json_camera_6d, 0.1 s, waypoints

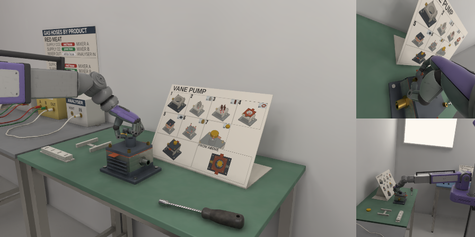R -172 76 1005, -1 97 23, 98 -4 18, 4, tips 18 31 104, 18 65 105, 6 35 83, -9 30 76, -18 31 67. Base. Camera 1235, -1 -97 -25
{"arm": {"position": [-0.172, 0.076, 1.005], "rotation": [-0.189, -0.228, 0.955, 0.982, -0.038, 0.185], "gripper": 0.004, "thumb": [0.018, 0.031, 0.104], "index": [0.018, 0.065, 0.105], "middle": [0.006, 0.035, 0.083], "ring": [-0.009, 0.030, 0.076], "little": [-0.018, 0.031, 0.067]}, "base": [0.000, 0.000, 0.000]}

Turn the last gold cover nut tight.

{"arm": {"position": [-0.169, 0.074, 1.005], "rotation": [-0.911, -0.070, 0.407, 0.413, -0.190, 0.891], "gripper": 0.004, "thumb": [0.017, 0.031, 0.104], "index": [0.018, 0.065, 0.105], "middle": [0.006, 0.036, 0.087], "ring": [-0.009, 0.031, 0.078], "little": [-0.018, 0.031, 0.070]}, "base": [0.000, 0.000, 0.000]}
